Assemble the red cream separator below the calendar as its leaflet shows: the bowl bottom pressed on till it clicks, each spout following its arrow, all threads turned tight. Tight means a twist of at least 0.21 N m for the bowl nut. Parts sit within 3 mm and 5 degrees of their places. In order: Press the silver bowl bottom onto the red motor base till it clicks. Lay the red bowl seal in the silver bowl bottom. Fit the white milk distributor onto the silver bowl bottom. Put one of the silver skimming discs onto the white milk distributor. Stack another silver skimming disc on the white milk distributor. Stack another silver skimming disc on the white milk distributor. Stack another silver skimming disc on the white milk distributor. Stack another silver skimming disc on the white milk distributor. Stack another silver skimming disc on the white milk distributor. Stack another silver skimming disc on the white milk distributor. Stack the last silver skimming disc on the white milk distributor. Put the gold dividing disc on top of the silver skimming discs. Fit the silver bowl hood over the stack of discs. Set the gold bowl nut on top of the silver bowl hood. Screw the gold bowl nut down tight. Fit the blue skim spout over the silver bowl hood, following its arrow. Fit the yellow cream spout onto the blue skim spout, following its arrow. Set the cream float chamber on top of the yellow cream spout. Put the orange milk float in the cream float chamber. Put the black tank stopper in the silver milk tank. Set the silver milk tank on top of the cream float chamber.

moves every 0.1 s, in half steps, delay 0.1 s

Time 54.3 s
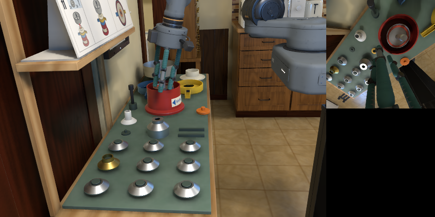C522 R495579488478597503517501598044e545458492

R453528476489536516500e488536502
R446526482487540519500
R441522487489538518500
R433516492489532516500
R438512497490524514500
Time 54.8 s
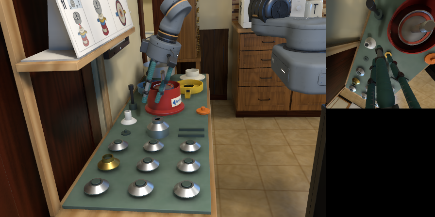C522 R483586483465594505547513587044e541469490

R456512504494514509500
R477512506497506505500
R487510505
R492508501
hold
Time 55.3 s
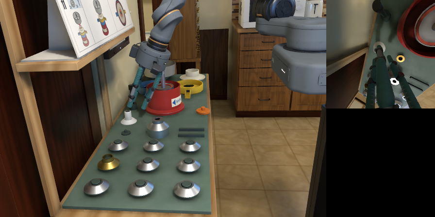C522 R473590482460592505556520580044e537476490

hold
hold
hold
R490512500
R484524499
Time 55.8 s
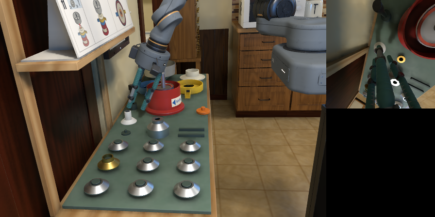C522 R473590483460591505556520580044e537476490

R484530501
R484528501
R490522502
R494516501
R496508501
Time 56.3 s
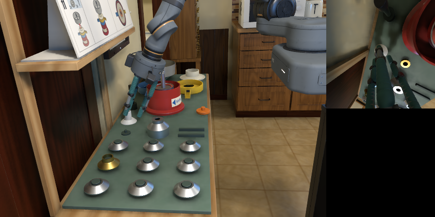C522 R469597483460591505556520580044e533483490

hold
hold
hold
R500500500500502500475
hold
R500500500500500500500
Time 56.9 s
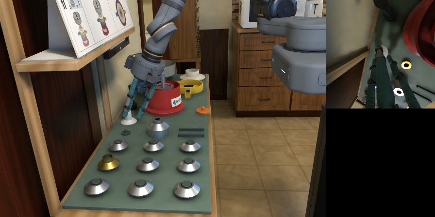C522 R468598483460591505556520580043e533484490

hold
hold
hold
hold
hold
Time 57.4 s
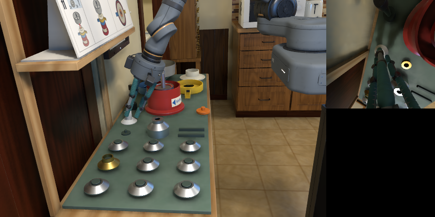C522 R468598483460591505556520580027e533484490

R500492500
R500480500
R509462506
R523448516
R536434530
